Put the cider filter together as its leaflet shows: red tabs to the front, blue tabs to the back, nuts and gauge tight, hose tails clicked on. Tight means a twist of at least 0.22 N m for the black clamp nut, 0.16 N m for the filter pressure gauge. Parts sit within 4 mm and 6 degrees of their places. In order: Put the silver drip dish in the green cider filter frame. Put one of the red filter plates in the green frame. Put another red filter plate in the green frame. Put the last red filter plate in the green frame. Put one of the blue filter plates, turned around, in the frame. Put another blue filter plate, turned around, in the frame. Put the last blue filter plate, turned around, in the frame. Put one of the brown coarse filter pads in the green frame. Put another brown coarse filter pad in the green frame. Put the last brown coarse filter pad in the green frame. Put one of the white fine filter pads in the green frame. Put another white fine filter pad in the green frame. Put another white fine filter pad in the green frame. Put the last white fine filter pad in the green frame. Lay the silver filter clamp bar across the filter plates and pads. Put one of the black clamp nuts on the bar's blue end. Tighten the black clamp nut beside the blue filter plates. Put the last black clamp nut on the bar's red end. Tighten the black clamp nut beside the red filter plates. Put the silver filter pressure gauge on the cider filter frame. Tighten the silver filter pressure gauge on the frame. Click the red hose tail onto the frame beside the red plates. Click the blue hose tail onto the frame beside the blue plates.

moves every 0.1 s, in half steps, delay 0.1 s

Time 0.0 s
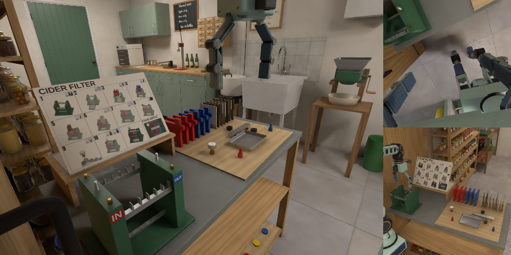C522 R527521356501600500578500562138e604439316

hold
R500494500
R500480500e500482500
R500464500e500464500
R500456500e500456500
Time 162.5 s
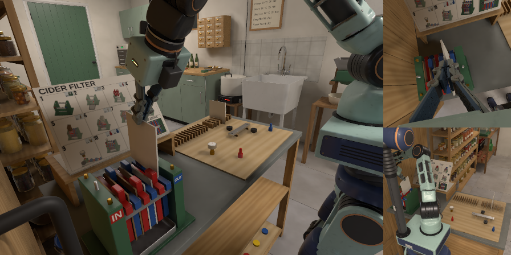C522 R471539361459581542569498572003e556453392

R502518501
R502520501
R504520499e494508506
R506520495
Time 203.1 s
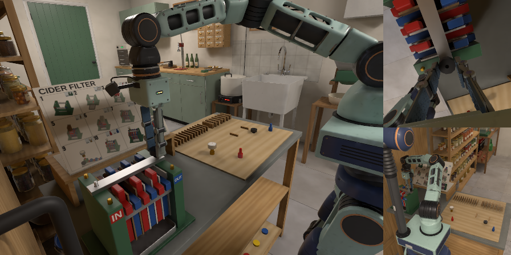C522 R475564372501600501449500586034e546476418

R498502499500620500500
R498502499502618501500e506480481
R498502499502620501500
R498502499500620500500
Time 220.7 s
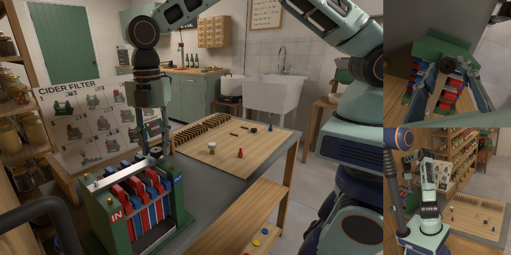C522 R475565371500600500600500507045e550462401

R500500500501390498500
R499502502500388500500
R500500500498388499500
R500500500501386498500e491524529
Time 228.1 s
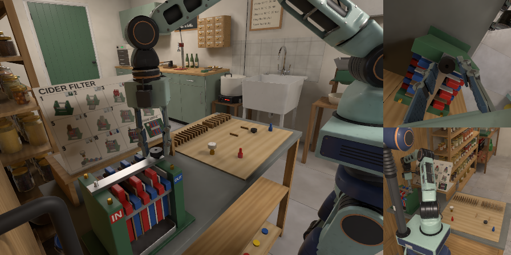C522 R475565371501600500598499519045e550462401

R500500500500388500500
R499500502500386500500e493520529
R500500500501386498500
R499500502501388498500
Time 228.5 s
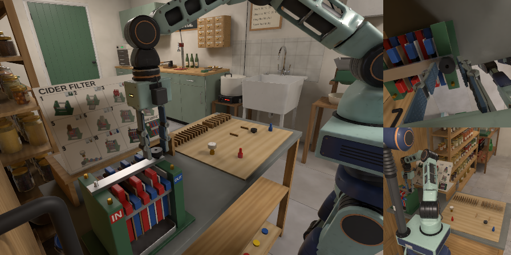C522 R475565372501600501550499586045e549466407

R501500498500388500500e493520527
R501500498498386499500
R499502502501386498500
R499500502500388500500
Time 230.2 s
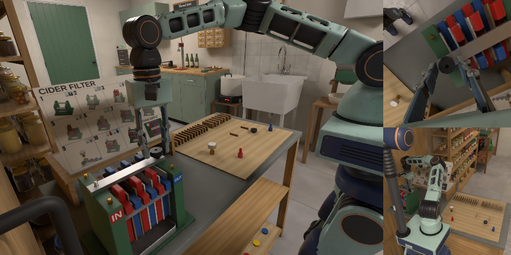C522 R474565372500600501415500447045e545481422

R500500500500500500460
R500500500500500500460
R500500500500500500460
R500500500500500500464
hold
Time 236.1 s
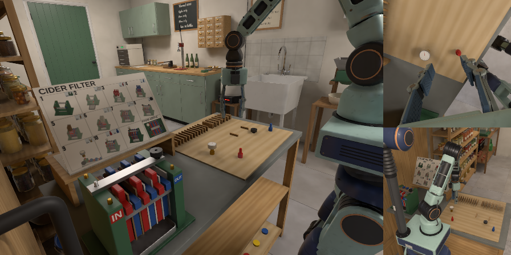C522 R545572461500600499600500500060e602442433

R580528603503486499500e542526551
R580530603503488499500
R580532603502488501500
R580534603500486500500
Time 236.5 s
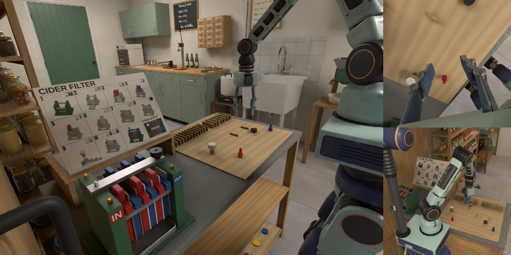C522 R563579484500600499599500510060e612449444

R581534601501486498500
R579534601503488499500e545548550
R579532601503488499500
R580532603502488501500
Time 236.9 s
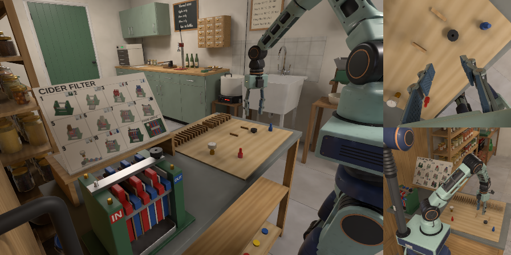C522 R580586506501600498598500520060e621460456

R580534603502486501500
R580536603503486499500
R577534600503488499500e535576541
R575532595503488499500
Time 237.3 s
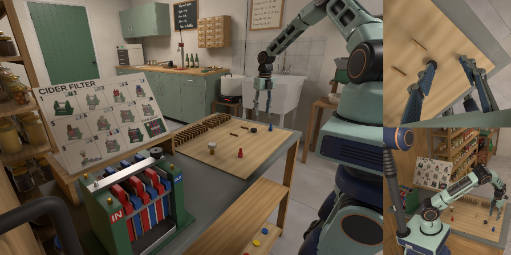C522 R598594528501600498595500531060e630476466

R560524576502490501500
R540516553502494501500
R517508526503498499500
hold
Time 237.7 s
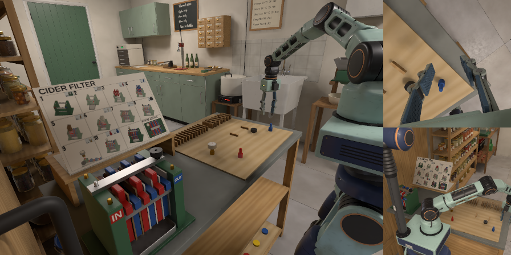C522 R609598543500600498593501536060e633487470

hold
hold
hold
B500504500
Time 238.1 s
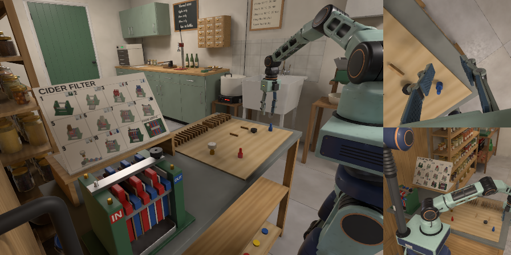C522 R609599543501600499593500536060e632487470

B499510501
B499516502
B498521502
B498526502
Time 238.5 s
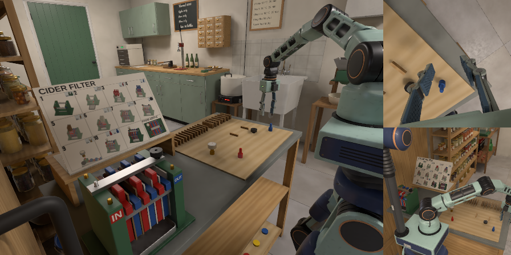C522 R606599539501600499593500537060e628487465

B498531502
B498533503
B498534503
B498534503
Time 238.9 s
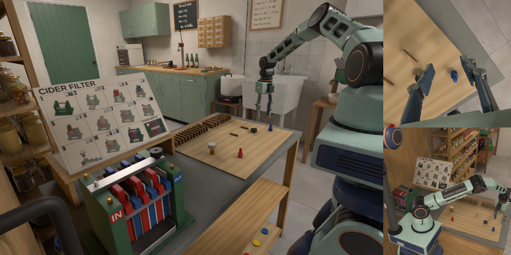C522 R596599528501600499593500537060e619487454

B498533503
B498530502
B498525502
B499521502
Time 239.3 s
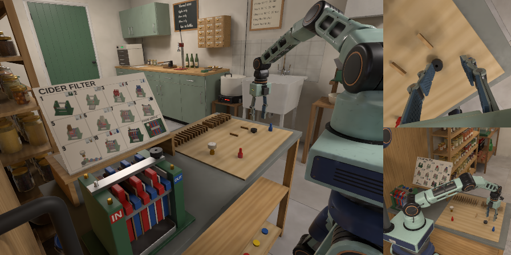C522 R586598517501600499592499538060e610487444

B499515502
B499509501
hold
hold
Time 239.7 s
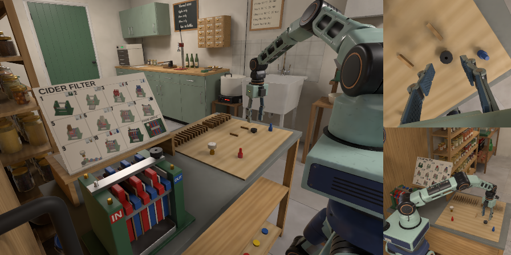C522 R582598513501600499592499539060e607487440

hold
hold
R498516499
R498536499
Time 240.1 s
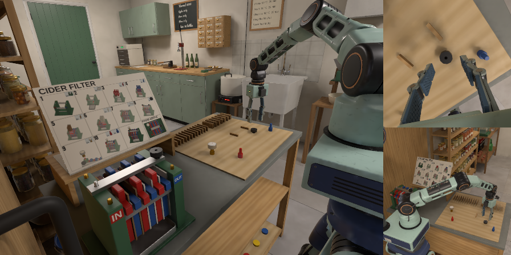C522 R582599513501600499592500539060e607488441

R498550499499500502500
R498550499
R498546499
R497536501
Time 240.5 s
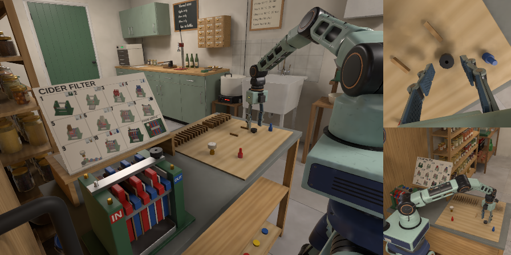C522 R581609513500600498592501538060e606494443

R500520500
hold
hold
R500500500
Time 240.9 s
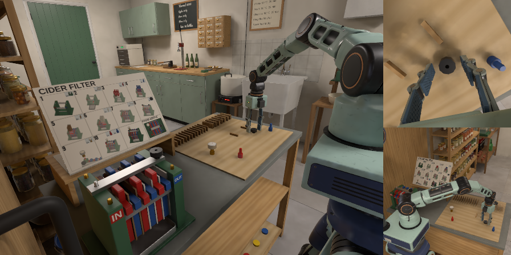C522 R581613513500600499592500539060e606496443

hold
hold
R500500500500498500460
R500500500500498500460
R500500500500500500460
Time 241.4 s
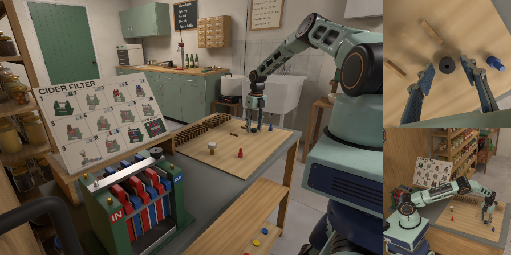C522 R581613513500600499592500539054e606496443

R500500500500502500460
R500500500500500500460
R500500500500500500490
R500500500500500500490
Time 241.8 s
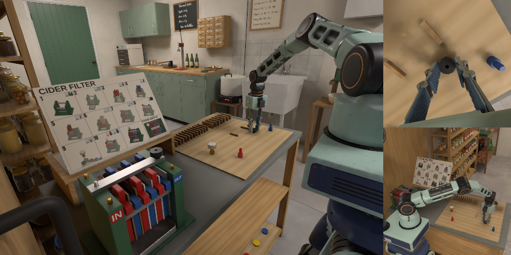C522 R581613513500600499592500539033e606496443

R500500500500500500490
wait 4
R498476499
R495450494500496500500
R477426472500478500500
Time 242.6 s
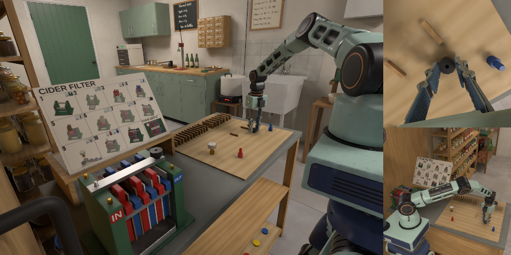C522 R581610513500600499592500539033e606492442

R457418444500456500500e510418470
R439422422500442500500
R429434408498434499500
R422446404496430499500
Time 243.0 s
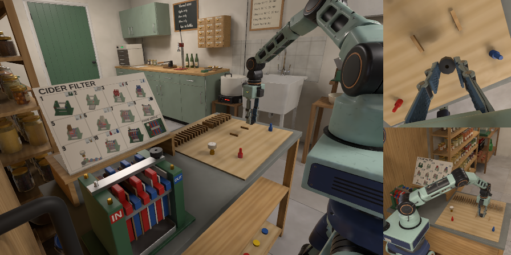C522 R571593499500600500573500568033e606473434

R418452401496430499500e488444465
R417458398498432499500e489452467
R416462394498432499500
R416466394498432499500
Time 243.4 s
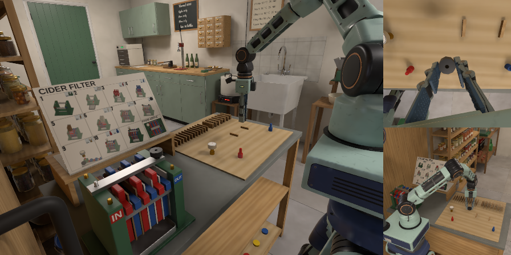C522 R554583477501600500529499596033e603461426

R418468396498432499500
R416466396496432499500e477476480
R414466393496432499500e476482484
R416466396497432501500e473484485
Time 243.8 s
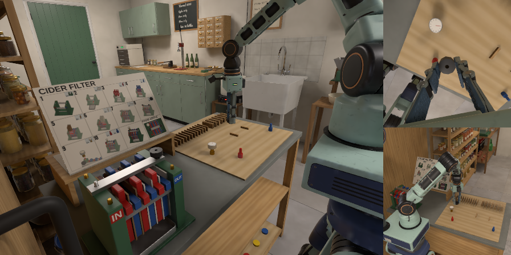C522 R536576455502600501479500598033e597454421

R416466394497432501500e469486486
R416466394498432499500e463492490
R416466396498432499500e458498493
R420466397498432499500e455502496
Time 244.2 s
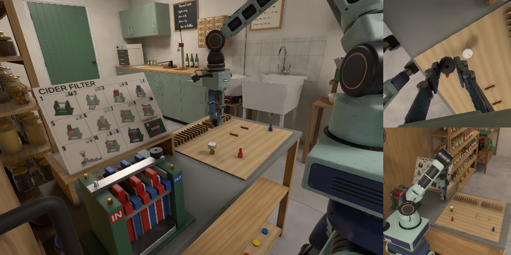C522 R518568432502600501433501574033e589452418

R418466394497432501500e448506498
R416466394497432501500e441512500
R416466396498432499500e435516498
R418468396498434499500e428520496
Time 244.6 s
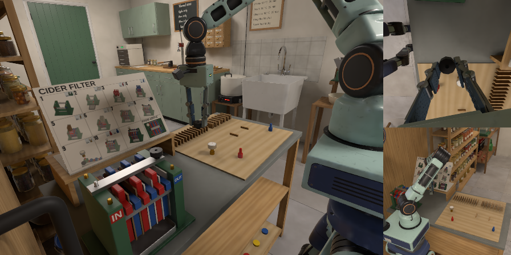C522 R500560409502600501405501531033e576454417

R418466396499434502500e423522492
R420468397499434502500e421526485
R420468397497434501500e415528477
R419472399497434501500e412532472
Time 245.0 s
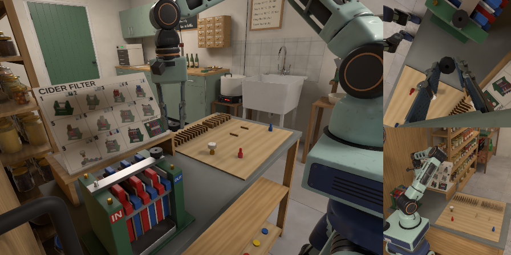C522 R482553386502600501402502480033e557460414

R421476399499434502500e410536465
R423486400499436502500e411540457
R424494402499438502500e413540449
R429504408499440502500e417544444
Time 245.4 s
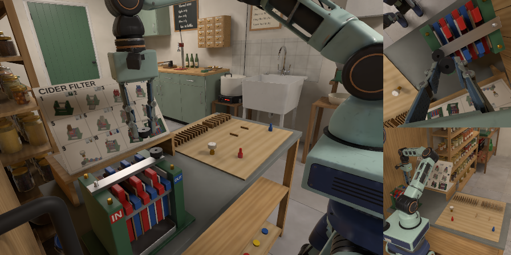C522 R464549365502600501423502436033e537468404

R431512413499442502500e425546440
R437526421499446502500e433550441
R445538430499452502500
R463548457499468502500
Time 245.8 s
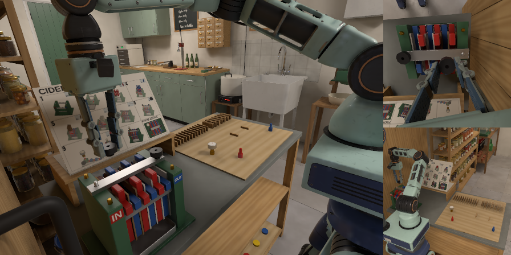C522 R450553346502600501457502410033e521480390

R485546483499486504500
R496530499
R499510502
hold
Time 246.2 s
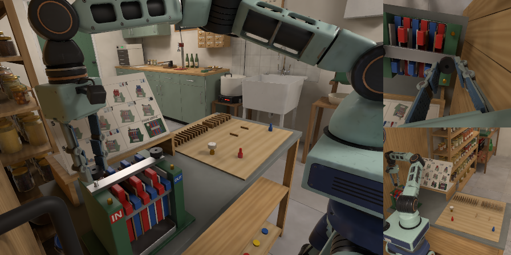C522 R446561342500600501467501406033e519483389

hold
R497506497
R495510496
R497510497
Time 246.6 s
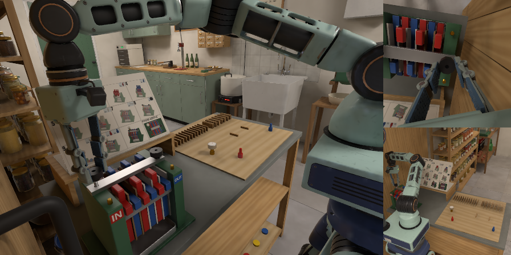C522 R446562341501600500467501406033e519484389

R498506499
R502504501
R501502503
R499500502
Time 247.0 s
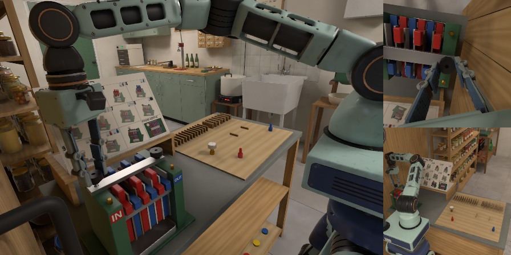C522 R446563342500600500467501406033e519484389

R497498501
R496500499
R497500497
R499500496
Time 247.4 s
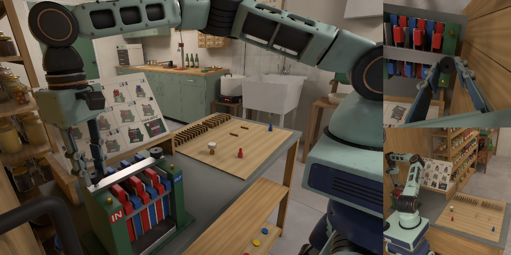C522 R446563342501600501467501406033e518484388

hold
R501500496
R503500499500500500500
R503502499
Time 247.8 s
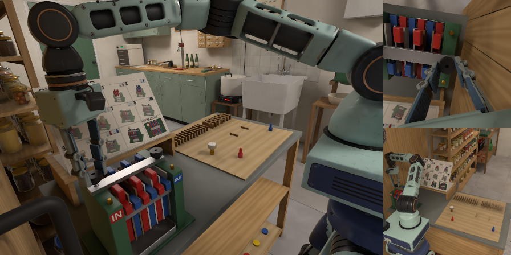C522 R446563341501600501466501406033e519484389

R500506500
R498508499
R498508499
hold
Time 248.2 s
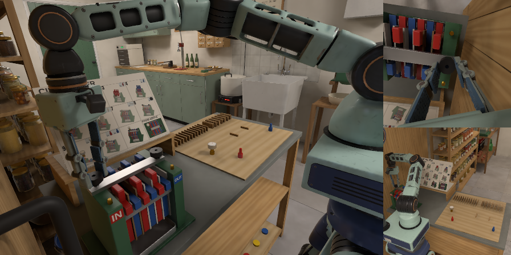C522 R446564342501600501466501406033e518484389

hold
R499502497499550502500e502496501
R499502497499600502500
R499502497500618500500
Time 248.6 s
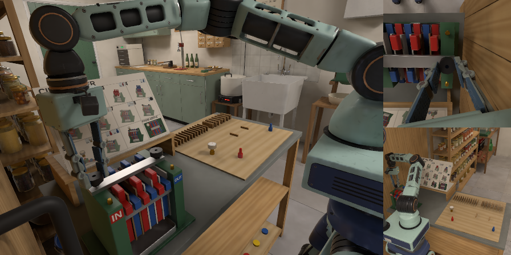C522 R446564342501600501435501424033e519483388

R499502497500618500500e504480487
R499502497502620501500
R499502497502618501500
R499502497499622502500e504480487
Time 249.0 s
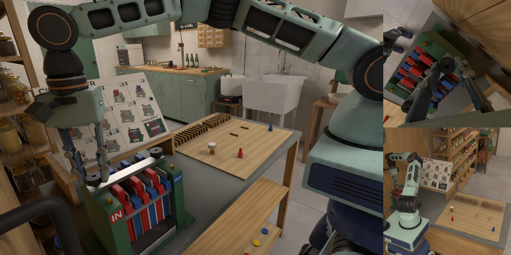C522 R446564342501600501400501502033e520478384

R499502497499622502500
R499502497502622501500
R499502497502618501500e504480480
R499502497501620503500
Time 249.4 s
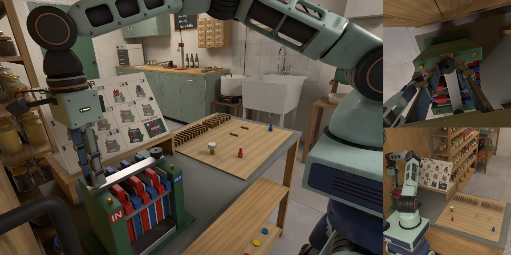C522 R446564342502600500441501580033e521474381

R498502499501618503500
R498502499502618501500
R498502499502620501500e505484477
R499502497502622501500
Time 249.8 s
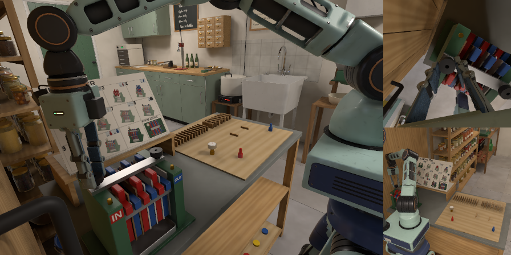C522 R446564342501600500526500597033e522469376

R498502499502618501500
R498502499502620501500
R498502499500620500500e504486474
R498502499500620500500
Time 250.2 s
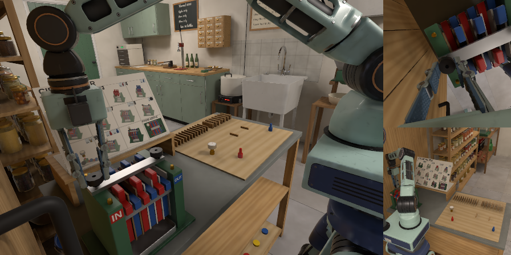C522 R446564342501600500592500540033e523466370

R499502497502618501500
R499502497502618501500e503490471
R498502499500620500500
R498502499500618500500
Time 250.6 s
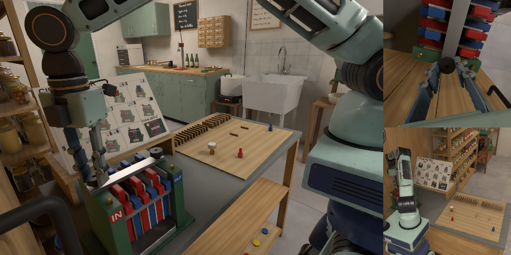C522 R446564342501600500588499453033e524463364

R498502499502612501500
R499502497502570501500
hold
hold
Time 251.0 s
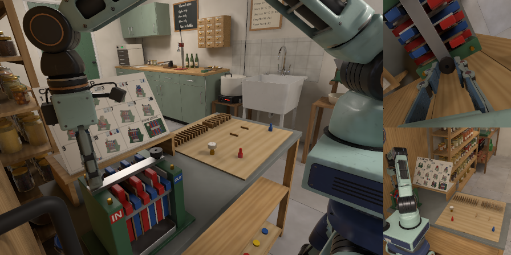C522 R446564342501600500552500414033e525462360

hold
R498502499500500500511
hold
hold
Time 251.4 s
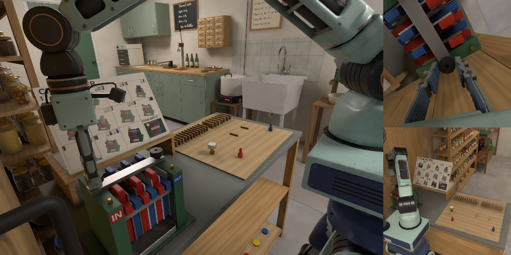C522 R446565341501600500551500414044e525462360

hold
R502500501502474501500
R501500498500428500500
R501500498500398500500e496506532
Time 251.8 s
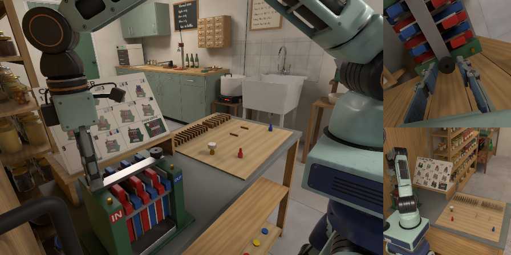C522 R446565341501600501572500430044e525462361

R499500502500390500500
R501500503498388499500
R500500500498388499500
R500500500500388500500
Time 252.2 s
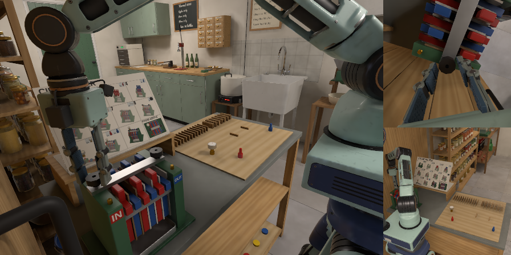C522 R446564341500600500600500506044e524464368

R500502500500388500500e493518527
R500502500500388500500
R499500502500388500500
R500500500501388498500
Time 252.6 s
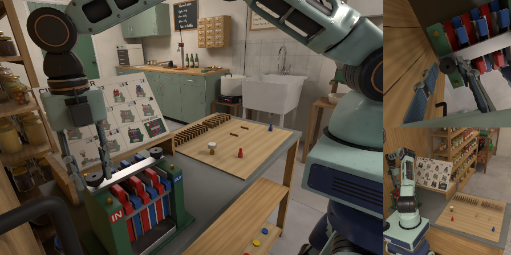C522 R446565341500600500561500579044e523467373

R500500500501390498500e492522527
R500500500500390500500
R500500500500390500500
R501502498501390498500
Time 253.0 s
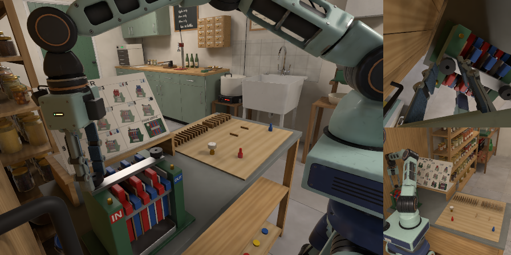C522 R446564341501600500482500598044e521471378

R500502500501388498500e493524521
R499500502500388500500
R499500502498390499500
R501500498500388500500
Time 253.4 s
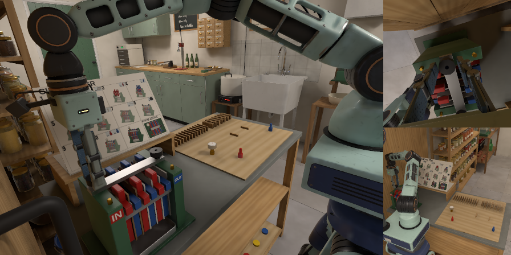C522 R446564341501600500414501551044e520476383

R498502499500388500500e495522517
R500500500500388500500
R500500500500390500500
R503500499500388500500e495522515
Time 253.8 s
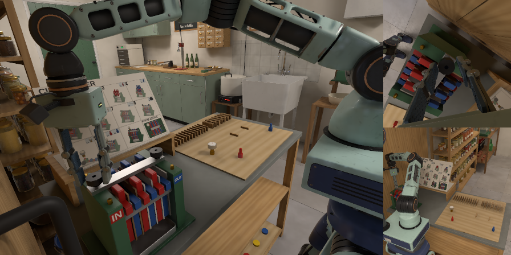C522 R446564341501600501405501470044e519480386

R502502501501388498500
R499502502500388500500
R498500499500388500500e496520513
R501500498500412500500
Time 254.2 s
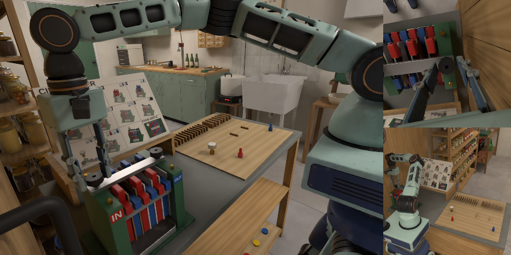C522 R446565341500600501459501409044e518485389

R500500500500458500500
R500500500
hold
hold
R500500500500500500460
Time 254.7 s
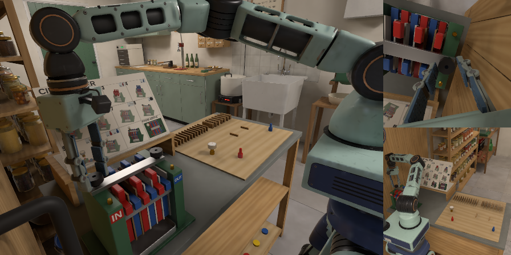C522 R446565341500600501477501403044e518485389

R500500500500500500460
R500500500500500500460
R500500500500500500464
hold
